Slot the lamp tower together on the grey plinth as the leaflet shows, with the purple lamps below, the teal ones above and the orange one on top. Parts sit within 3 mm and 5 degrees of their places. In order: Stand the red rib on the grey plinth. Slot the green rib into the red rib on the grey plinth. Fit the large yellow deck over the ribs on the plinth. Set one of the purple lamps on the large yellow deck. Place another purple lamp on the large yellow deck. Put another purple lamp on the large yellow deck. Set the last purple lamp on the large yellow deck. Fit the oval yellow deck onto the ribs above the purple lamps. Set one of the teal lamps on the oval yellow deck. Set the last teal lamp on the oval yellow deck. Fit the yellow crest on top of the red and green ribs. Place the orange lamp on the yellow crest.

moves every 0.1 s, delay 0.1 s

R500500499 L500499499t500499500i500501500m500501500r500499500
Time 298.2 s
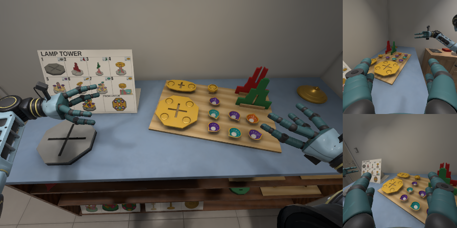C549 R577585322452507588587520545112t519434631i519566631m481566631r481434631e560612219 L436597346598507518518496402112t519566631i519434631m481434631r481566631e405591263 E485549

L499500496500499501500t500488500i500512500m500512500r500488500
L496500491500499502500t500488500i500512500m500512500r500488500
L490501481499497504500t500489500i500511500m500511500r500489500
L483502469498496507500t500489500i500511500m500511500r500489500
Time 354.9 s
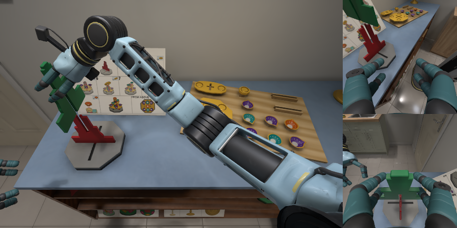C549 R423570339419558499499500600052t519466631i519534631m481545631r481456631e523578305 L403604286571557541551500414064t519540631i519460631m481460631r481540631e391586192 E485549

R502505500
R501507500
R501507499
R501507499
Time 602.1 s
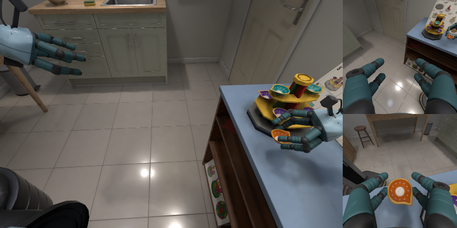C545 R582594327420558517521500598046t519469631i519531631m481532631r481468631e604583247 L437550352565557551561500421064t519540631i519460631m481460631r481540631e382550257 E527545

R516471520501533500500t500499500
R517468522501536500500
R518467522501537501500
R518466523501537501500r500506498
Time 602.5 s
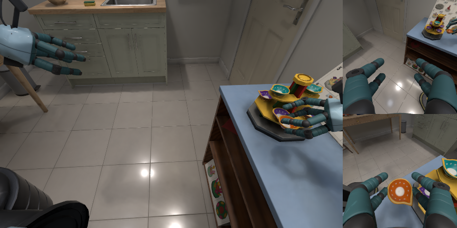C545 R588584335434558547558500581047t519468631i519532631m481532631r481468631e607584242 L437550352565557551561500421064t519540631i519460631m481460631r481540631e382550257 E527545

R517467523501537501500
R517467524501537500500
R516467524501538500500
R516467524501538500500m500494498
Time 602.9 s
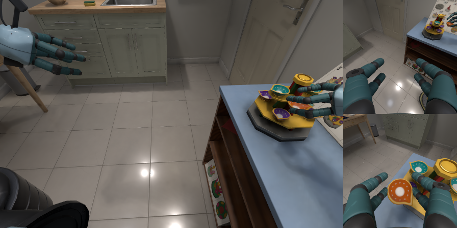C545 R593575343455558567583500556047t519468631i519532631m481532631r481469630e608583240 L437550352565557551561500421064t519540631i519460631m481460631r481540631e382550257 E527545

R516467525501538500500
R516469525501538500500r500505500
R516472525501538500500m500495499
R516477525501538500500
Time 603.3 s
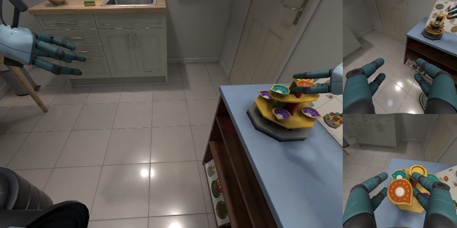C545 R600564352490558581599500512047t519468631i519532631m481531630r481468631e608577246 L437550352565557551561500421064t519540631i519460631m481460631r481540631e382549257 E527545

R516482526501538499500
R516486526501538499500m500495500
R515490526500537499500e477476532
R514493523500534499500
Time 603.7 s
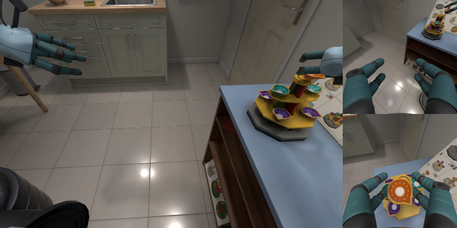C545 R605559360519558579597501476047t519468631i519532631m481531631r481468631e604572253 L437550352565557551561500421064t519540631i519460631m481460631r481540631e382549257 E527545

R512497519500530499500
R509502513501522499500
R506508507501514499500m500495500
R503511503501508499500
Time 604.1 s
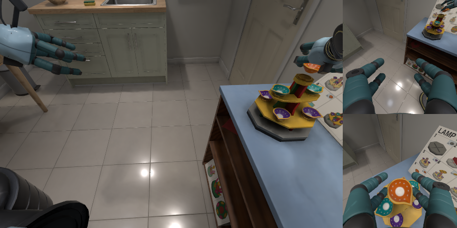C545 R610559366542558570585501448047t519468631i519532631m481531631r481468631e597565262 L437550352565557551561500421064t519540631i519460631m481460631r481540631e382549257 E527545

R502513500
R500511499
R500508499
hold
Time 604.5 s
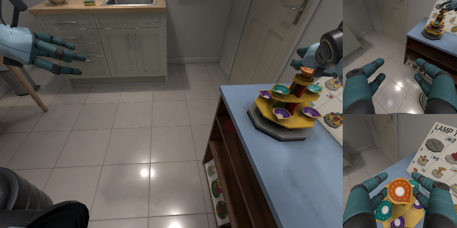C545 R610563367546557568583500444047t519468631i519532631m481532631r481468631e595567262 L437550352565557551561500421064t519540631i519460631m481460631r481540631e382549257 E527545

Rr500505500
hold
hold
R500500497
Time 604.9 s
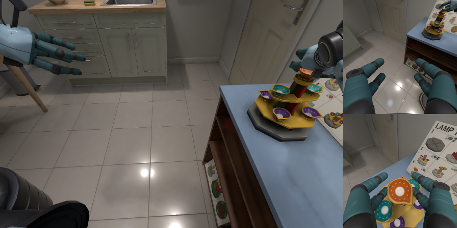C545 R610563367546558568583500444047t519468631i519532631m481532631r481468631e595567262 L437550352565557551561500421064t519540631i519460631m481460631r481540631e382549257 E527545

R499502497
R499502497499501499500m500495499
R499502498
R500502499
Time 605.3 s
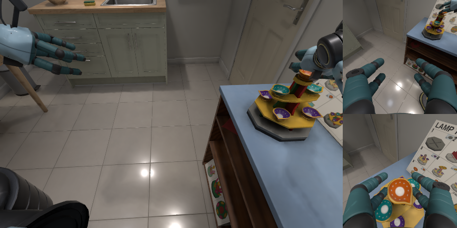C545 R610564367547558567582499443047t519468631i519532631m481531631r481468631e595567262 L437550352565557551561500421064t519540631i519460631m481460631r481540631e382549257 E527545

R501503499500500500500t500494500i500506500m500502499r500499499
Rt500492500i500509500m500506499r500495499
Rm500507499r500494499
Rm500507500r500493500
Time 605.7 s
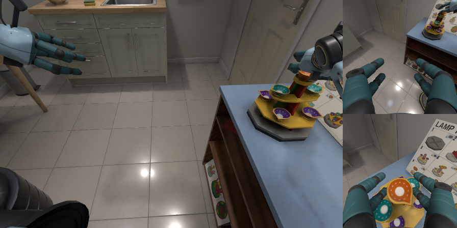C545 R610565367547558567582499443059t519462631i519537631m481535631r481466631e595568262 L437550352565557551561500421064t519540631i519460631m481460631r481540631e382549257 E527545

Ri500502500
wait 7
R500500499
hold
hold
R500496498
R501492498
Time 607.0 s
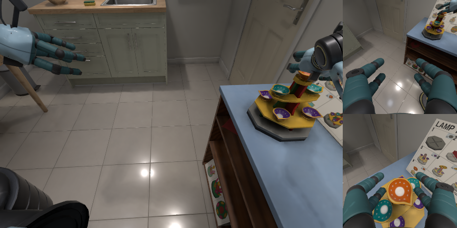C545 R610565367547558567582499443064t519460631i519540631m481540631r481460631e595568262 L437550352565557551561500421064t519540631i519460631m481460631r481540631e382549257 E527545

R501485495500499500500
R502481489500497500500
R505479477500494500500
R508482465501490500500e527507476
